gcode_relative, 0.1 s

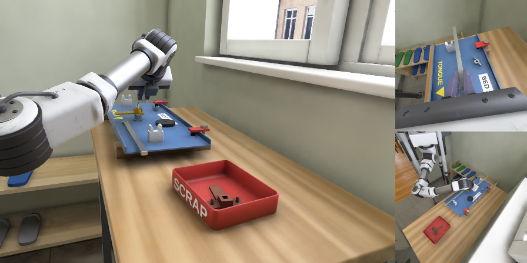R 660 283 63, -27 73 -63, 94 35 0, 11. Camera 789 -559 213, 4 96 -29, 100 -3 5

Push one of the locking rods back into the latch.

G91 G1 X-6.9 Y-2.9 Z-2.5 A0.0 B0.0 C0.0 S0.0
